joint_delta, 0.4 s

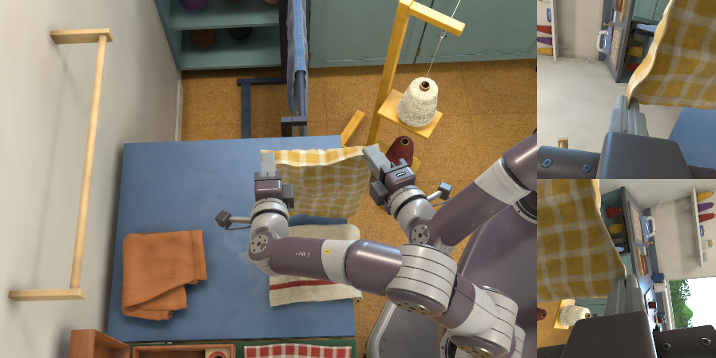R joints -58 8 16 111 106 -81 -129, 409 -31 1185, 76 -57 -29, 17 -25 95, 2. L joints 10 20 15 91 -92 -61 -32, 581 78 1186, 50 -81 -32, -17 27 -95, 2. Torso joints 710. Base. Camera 286 494 2246, 24 -33 -91, -87 -49 -5

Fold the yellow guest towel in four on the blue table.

R544502529528466552553501 L467536514480526533472501
